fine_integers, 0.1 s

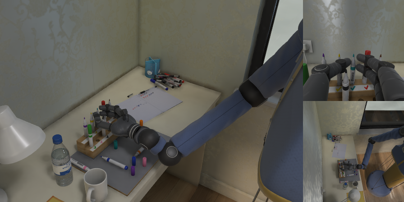R 833 -167 142, 99 -17 -2, -17 -99 -1, 13, tips 0 -18 177, 15 17 178, -15 17 178. Base. Camera 151 670 922, 39 -74 -56, -87 -48 3
83285,-16724,14229,21621,-1929,21198,1260,0,-1803,17669,1517,1713,17788,-1517,1702,17848,0,0,0

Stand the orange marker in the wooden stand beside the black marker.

83400,-16604,16559,21638,-1752,21204,1225,0,-1796,17673,1517,1743,17781,-1517,1763,17848,-2,0,4
